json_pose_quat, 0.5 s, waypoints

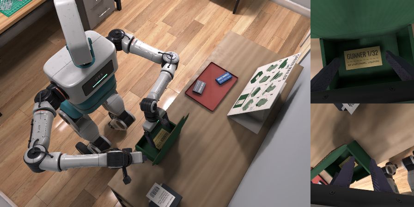R 530 -158 139, 7 42 -90, -73 -60 -34, 40. L 520 23 58, 31 1 -95, 5 -100 0, 123. Base. Camera 795 -418 1348, -28 39 -88, 79 62 2
{"right": {"position": [0.530, -0.158, 0.139], "rotation": [0.212, -0.891, 0.397, 0.054], "gripper": 0.040}, "left": {"position": [0.520, 0.023, 0.058], "rotation": [0.002, -0.987, -0.025, -0.156], "gripper": 0.123}, "base": [0.000, 0.000, 0.000]}

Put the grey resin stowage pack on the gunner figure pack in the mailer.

{"left": {"position": [0.512, 0.106, 0.111], "rotation": [0.006, -0.987, -0.042, -0.153]}}
